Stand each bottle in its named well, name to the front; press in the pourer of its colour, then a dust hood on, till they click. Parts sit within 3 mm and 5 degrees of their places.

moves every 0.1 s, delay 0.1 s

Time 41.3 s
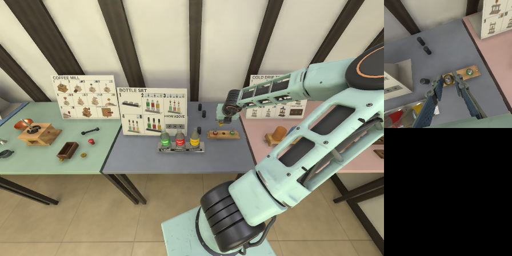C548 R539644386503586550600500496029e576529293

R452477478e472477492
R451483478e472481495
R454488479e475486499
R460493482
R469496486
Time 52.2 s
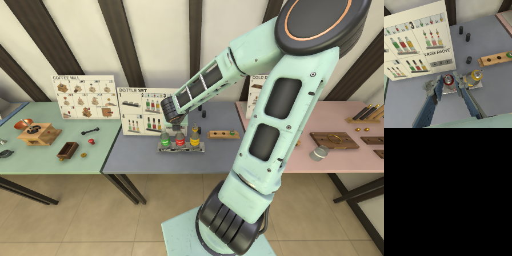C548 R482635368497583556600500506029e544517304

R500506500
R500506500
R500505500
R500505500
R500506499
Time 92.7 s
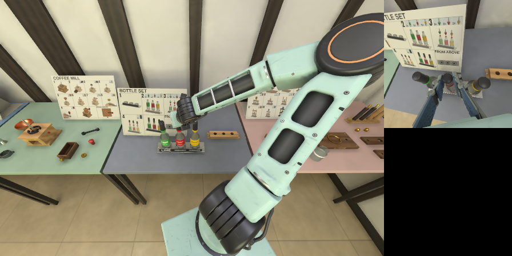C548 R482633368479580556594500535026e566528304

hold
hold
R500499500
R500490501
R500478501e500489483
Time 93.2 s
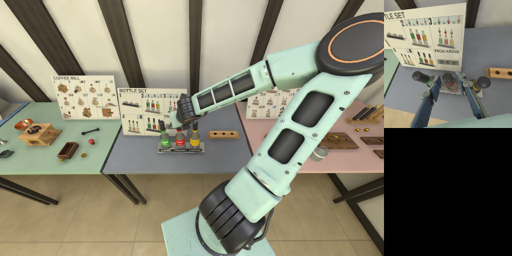C548 R483633368479581555594500535044e566528304

R502464500e504487472
R505454500500500500510e512492468
R514458501e521502471
R524468502500500500523e528510475
R531482503e530516478
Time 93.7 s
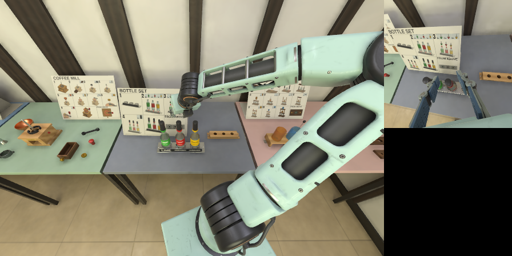C548 R487613368480581555594500535059e571524290

R533493502500500500515e528517481
R528497502e522515484
R519496501e514510489
R509497501
hold
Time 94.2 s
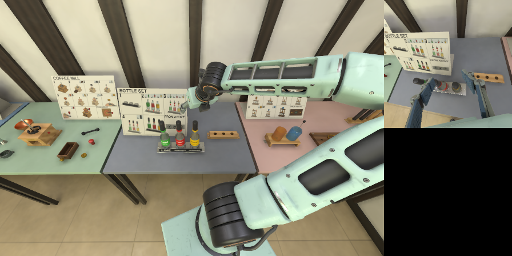C548 R500609369479581555594500535080e584532281

hold
R500500500
hold
R494504496500503500500
R485508492500506500489
R473513486499509500500
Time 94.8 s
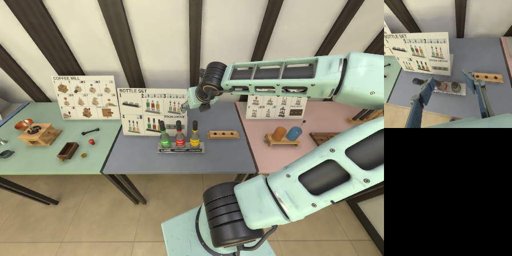C548 R500609369480581556594500533080e583531280

R466517482499511500480
R468521484499511500500
R476522490499510500496
R486518496499508500500
R493513500499505500500
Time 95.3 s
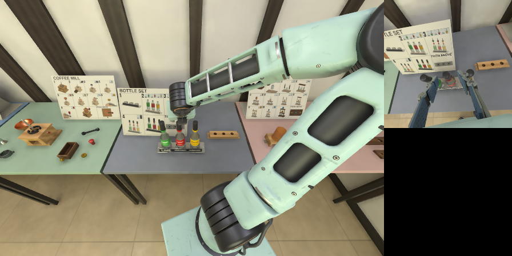C548 R485619361492582557599500514056e557515287

R497507501
hold
R501500500
hold
R500501501
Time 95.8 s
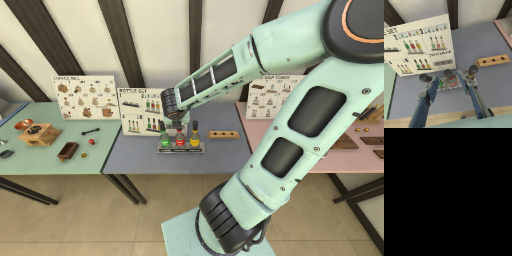C548 R483622362495582557599500510056e549512289

R500507505
R499515509500501500495
R498520512
R499520512500502500486
R500515509
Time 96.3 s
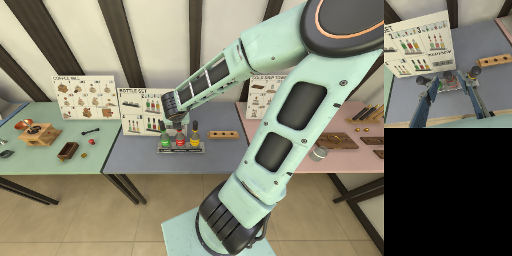C548 R483628365495582557600500509051e546513294

R499510506500501500470
R500505503500499500500
R500502501500498500500
hold
R500500500500499500500
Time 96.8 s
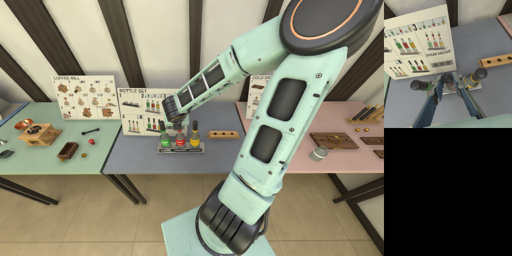C548 R482633368495582557600500509027e545516301

R500500500500498500500
R500500500500497500500
R500500500500496500500
R501500500500496500500
R501500500500497500500
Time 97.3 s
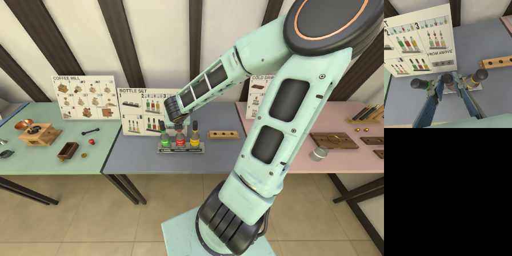C548 R482633368492582557599500513026e546516300

hold
hold
R499500500500503500500
R499500500500506500500
hold
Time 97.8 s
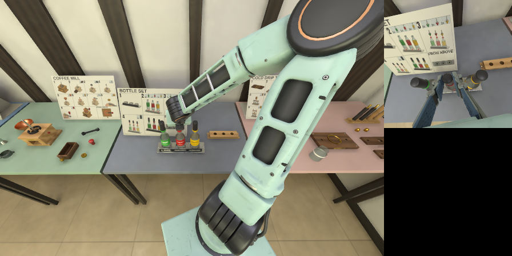C548 R482633368492582556599500514026e546516300

hold
hold
R501500500500500500517
hold
hold
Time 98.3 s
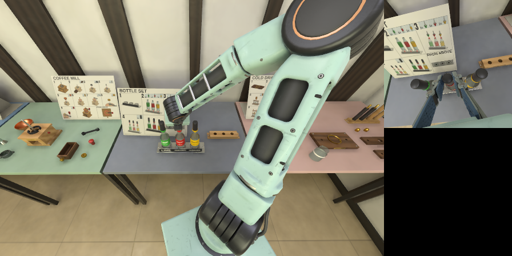C548 R483633368494582557599500511028e545516300

hold
hold
hold
R499494500
R500485500
R502472500e501488472
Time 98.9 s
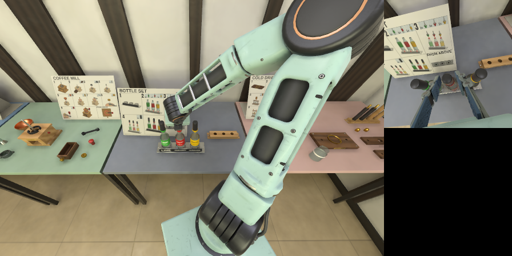C548 R482632368494582557599500511043e545515299

R504459500e511490466
R512457501500500500510e526498469
R522463502e538508477
R529474503500500500523e542513483
R530486502e536514487
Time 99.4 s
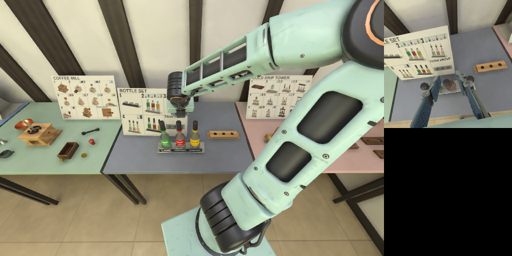C548 R488613368494582557599500511049e555513284

R526493502501500500519
R518495501
R510496501
hold
hold
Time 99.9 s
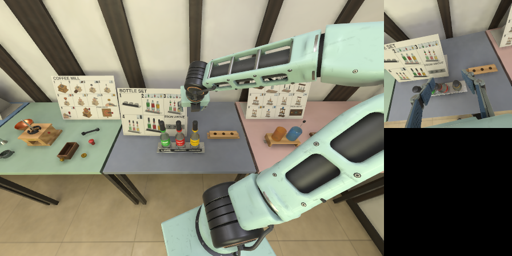C548 R499608369493582557599500511080e569519279

hold
hold
hold
hold
hold
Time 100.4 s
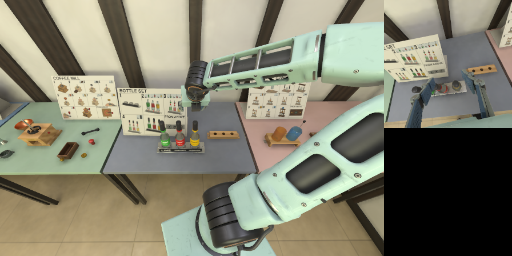C548 R500608369494582557599500511080e569519279

hold
hold
hold
hold
hold
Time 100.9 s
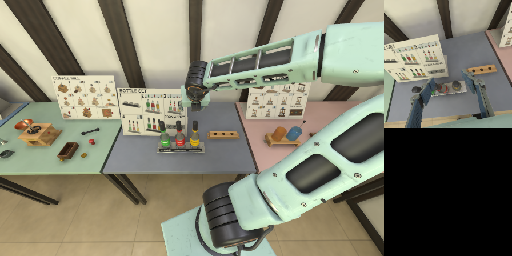C548 R500608369494582557599500511080e569519279

done
